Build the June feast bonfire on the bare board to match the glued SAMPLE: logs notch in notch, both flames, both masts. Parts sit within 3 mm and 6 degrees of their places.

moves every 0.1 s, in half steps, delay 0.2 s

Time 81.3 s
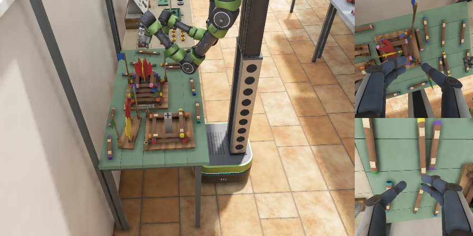C545 R468804757501599490509490401030t500476645i512523646m488523647e547771717 L443753675479597512530495595030t500524646i512477646m488477647e509759624

R581556597503520500500 L543518629477492484500
R586558590503516500500 L548528622483488490500
R587562581503514500500 L551536618491482496500
R583562569503510500500 L556548611497480500500
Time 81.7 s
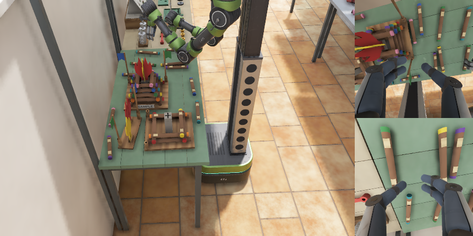C545 R481814775499599489496489401030t500476645i512523646m488523647e551771716 L450755698489599497526506596030t500524646i512477646m488477647e506752640

R572562554 L558558605500478503500
R552558534 L558572595500478503500
R531548519 L558582588502478501500
R513530506 L555594578502480501500
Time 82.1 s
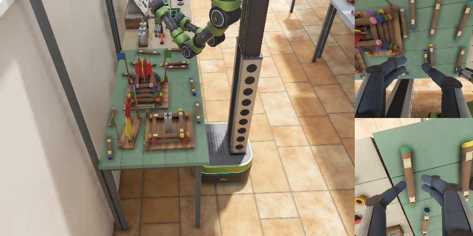C545 R495826787499599490491490401030t500476645i512523646m488523647e553771713 L459764718491599492514509599030t500524646i512477646m488477647e511750649

L552604569502482501500
L545612557500482503500
R501498498500500500500 L542618547500482503500
L535624537500484503500
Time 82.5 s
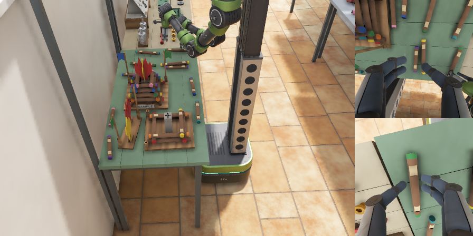C545 R497831789499600490491490401030t500476645i512523646m488523647e553771712 L468781733492599491501510600030t500524646i512477646m488477647e519752653

L530628531502484501500
L523632523502486501500
L518630516502490501500
L511622508502494501500
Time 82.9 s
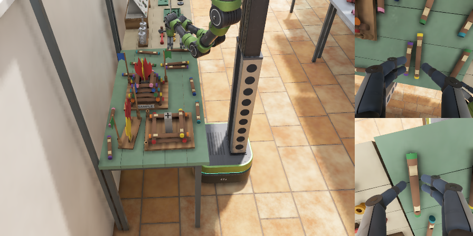C545 R497831789499600490491490401030t500476645i512523646m488523647e553771712 L474803740492599489491510599030t500524646i512477646m488477647e524753654

L506610502
L504586501
L504564498
L503534500
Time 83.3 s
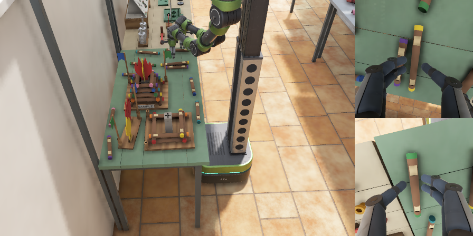C545 R497831789499600490491490401030t500476645i512523646m488523647e553771712 L476825742492599489487510599030t500524646i512477646m488477647e524752656

L502514497502500501500
hold
L502500497
hold
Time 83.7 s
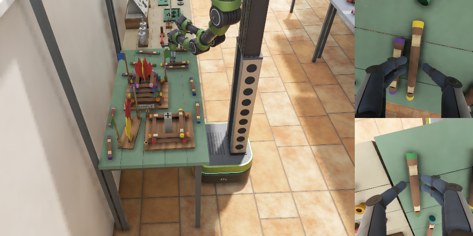C545 R497831789499600490491490401030t500476645i512523646m488523647e553771712 L476831742492599489487510599030t500524646i512477646m488477647e523751658

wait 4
R502496497
R502496494 L502498497
hold
R502498497
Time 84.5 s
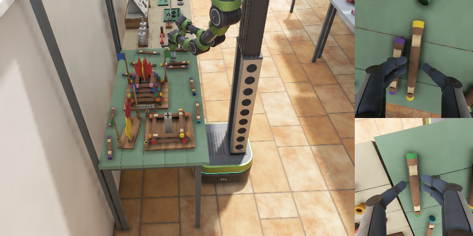C545 R497831789499600490491490401030t500476645i512523646m488523647e553771712 L476831742492599490487509599030t500524646i512477646m488477647e524751657

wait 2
L501508498
L501518498
L500530500
L500536500499500502500
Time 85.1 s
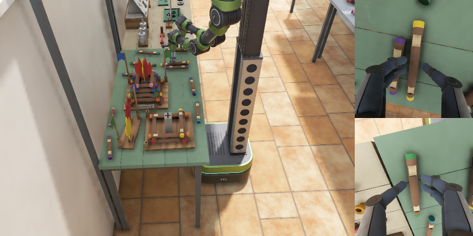C545 R497831789499600490491490401030t500476645i512523646m488523647e553771712 L476831742492599489487509599030t500524646i512477646m488477647e524751657

L500534500
L501528498
hold
L502506497
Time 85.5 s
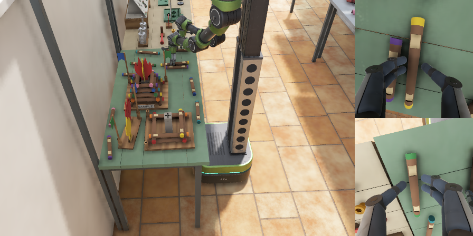C545 R497831789499600490491490401030t500476645i512523646m488523647e553771712 L476838742491599489487510599030t500524646i512477646m488477647e521747661

hold
Lt500496500i500504500m500504500
Lt500495500m500505500
Li500504500m500505500
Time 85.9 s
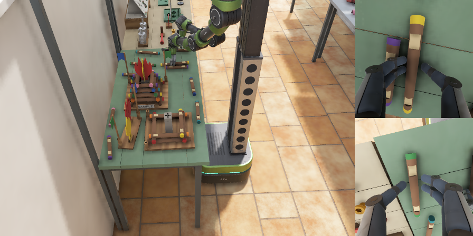C545 R497831789499600490491490401030t500476645i512523646m488523647e553770712 L475839742491599489487509599029t500523645i512477646m488477647e521746662

Lt500495500i500505500m500505500
Lt500501500m500501500
Lt500499500i500501500m500502500
Lt500490496i500506497m500508497
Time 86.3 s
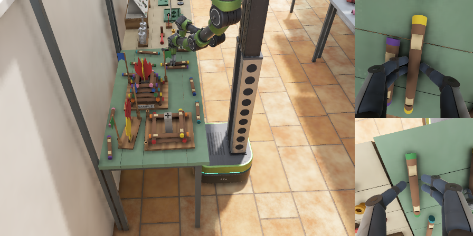C545 R497831789499600490491490401030t500476645i512523646m488523647e553771712 L475839743491599489487509599021t500520646i512481647m488481647e521746662

Lt500481492i500512495m500514494
Lt500476489i500517493m500518492
L503500495t500478490
L505500493
hold
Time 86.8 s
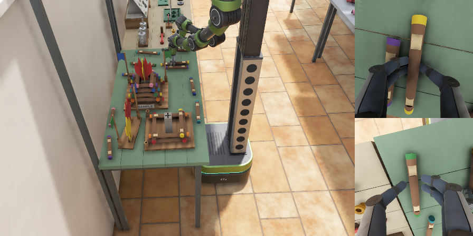C545 R497831789499600490491490401030t500476645i512523646m488523647e553771712 L475840742491599489487510599018t500518644i512482646m488482646e521747662

hold
L502496497
L502492497
L501480496
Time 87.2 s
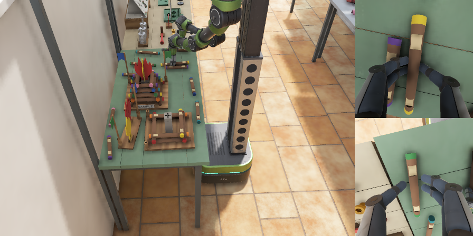C545 R497831789499600490491490401030t500476645i512523646m488523647e553770712 L476840742491599489487510599018t500518644i512482646m488482646e522747661

L501464498
L500436497
L501412496
L499386492502496501500
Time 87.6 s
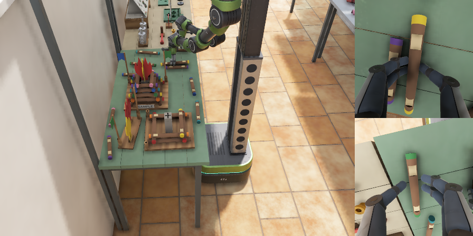C545 R497831789499600490491490401030t500476645i512523646m488523647e553771712 L476837741491599489487510599018t500518644i512482646m488482646e522749659

L496374488500492500500
L494368481500486500500
L490368476498484499500
L486370468498482499500
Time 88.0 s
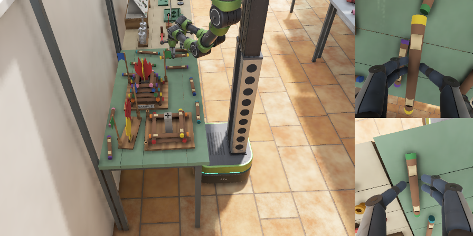C545 R497831789499600490491490401030t500476645i512523646m488523647e553771712 L475819740491599490485509598018t500518644i512482646m488482646e525754654

L482372460498480499500
L478376448500478500500
L474384437500478500500
L471392423497476500500
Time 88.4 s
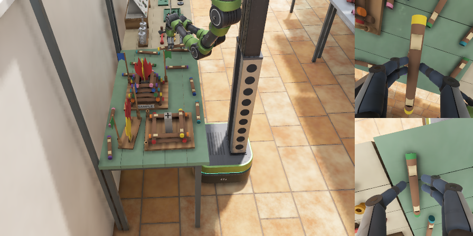C545 R497831789499600490491490401030t500476645i512523646m488523647e553771712 L473797736492599489475509596018t500518644i512482646m488482646e525755652

L468402414497476500500
L469414402498474499500
L469426392498474499500
L471442381498474499500
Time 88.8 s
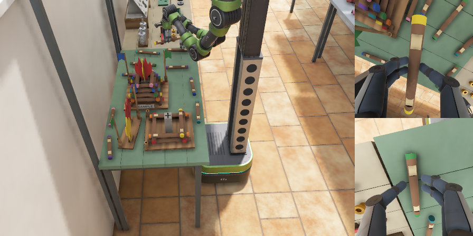C545 R497831789499600490491490401030t500476645i512523646m488523647e553771712 L468777723494599488462509592018t500518644i512482646m488482646e523756649

L476454375497472500500
L481470371497472500500
L486480368500472500500
L493492365500472500500
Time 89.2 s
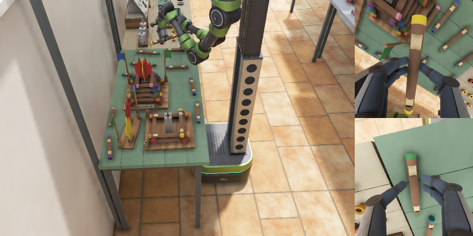C545 R497831789499600490491490401030t500476645i512523646m488523647e553771712 L462765701496599487446509583018t500518644i512482646m488482646e521759640

L497500363498470499500
L501506364497470500500
L506508364498470499500t500480491i500517493m500518493
L507508365498470499500
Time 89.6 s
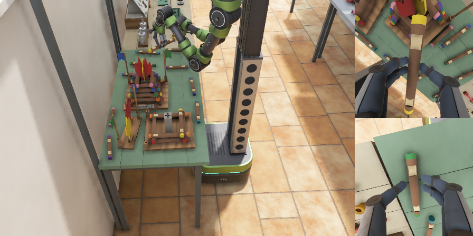C545 R497831789499600490491490401030t500476645i512523646m488523647e553771712 L461764680499599487434509574018t500518644i512482646m488482646e523763632

L510510365498470499500
L509510364497470500500
L509510364497470500500
L506510364497472500500
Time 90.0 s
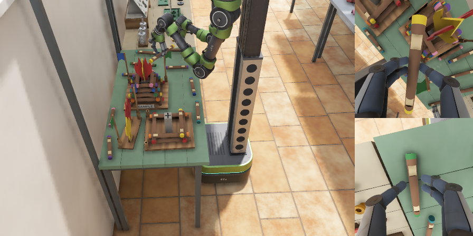C545 R497831789499600490491490401030t500476645i512523646m488523647e553771712 L462766654502599486420510559018t500518644i512483646m488483646e531768618

L502512366500472500500
L495512366500472500500
L489512367500472500500
L482512367497472500500
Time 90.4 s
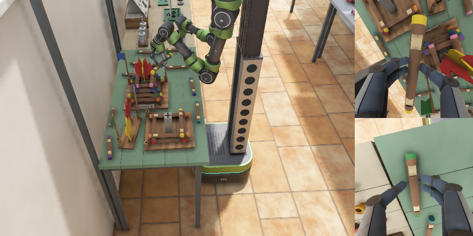C545 R497831789499600490491490401030t500476645i512523646m488523647e553771712 L463767633504599487412510546018t500518644i512483646m488483646e536769612

L473514368497474500500
L468516369497474500500
L467518371497474500500
L471528371497476500500
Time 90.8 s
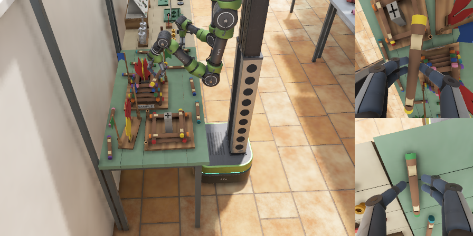C545 R497831788499600490491490401030t500476645i512523646m488523647e553771712 L460770609507599488405510530018t500518644i512483646m488483646e538770607

L478540376500476500500
L486556382500478500500
L492570391499478502500
L497588404497480500500
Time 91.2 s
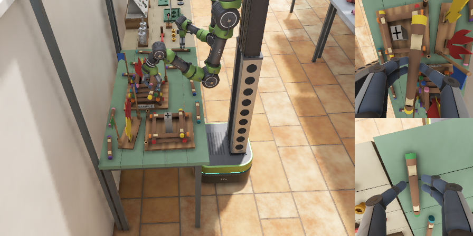C545 R497831788499600490491490401030t500476645i512523646m488523647e553771712 L454775587509599489402510515018t500518644i512483646m488483646e535769603

L501602420497482500500
L502616438497484500500
L504622453499486502500
L502620470499490502500
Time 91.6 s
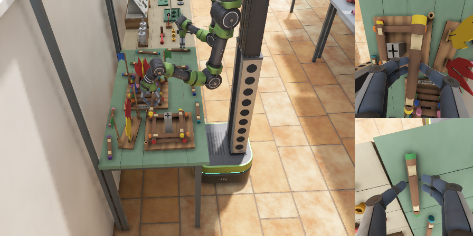C545 R497831788499600490491490401030t500476645i512523646m488523647e553771712 L453789569510599490401511502018t500518644i512483646m488483646e538770602

L503610482
L503586492
L501562498
L502534501
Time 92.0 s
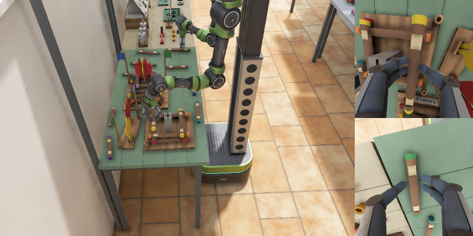C545 R497831788499600490491490401030t500476645i512523646m488523647e553771712 L454810562511599490401511495018t500518644i512483646m488483646e543770603

hold
hold
hold
hold
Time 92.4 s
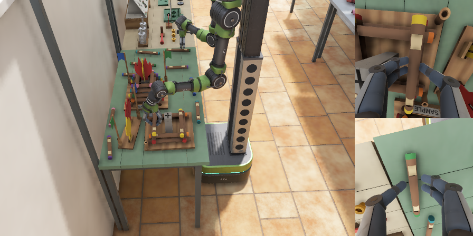C545 R497831788499600490491490401030t500476645i512523646m488523647e553771712 L454818562511599490401510495018t500518644i512483646m488483646e544770603

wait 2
L506508499
L508516499502498501500
L508522499
L506522499t500485494i500513495m500514495
L504522501t500495499i500505499m500505499
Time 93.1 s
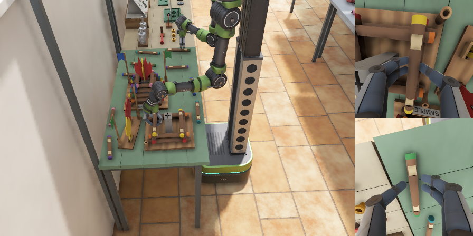C545 R497831788499600490491490401030t500476645i512523646m488523647e553771712 L454820562511599490401510495018t500518644i512483646m488483646e545770604

L503518500t500501500i500499500m500499500
Lt500502500i500498500m500498500
Lt500502500i500497500m500497500
L503486500
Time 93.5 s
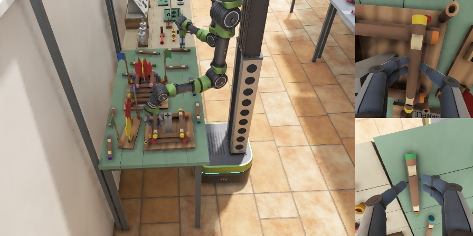C545 R497831788499600490491490401030t500476645i512523646m488523647e553771712 L455823562510599491401510494020t500519645i512482646m488482647e545770604

L503470500t500501500
L503442500502502501500
L508418499502506501500i500499500m500498500
L522398493505514503500t500502500
